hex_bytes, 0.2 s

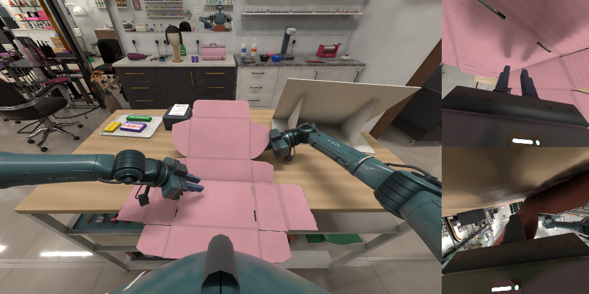R 115 404 442, -95 31 -10, 10 0 -99, 0. L -74 418 297, 63 72 28, -38 -2 92, 24. Base. Head 0 41. Camera 1298, 0 66 75, 100 0 0

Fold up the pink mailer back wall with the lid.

800800800800800800FFF93C8AE6B08DD8628FE8D3800800800800800
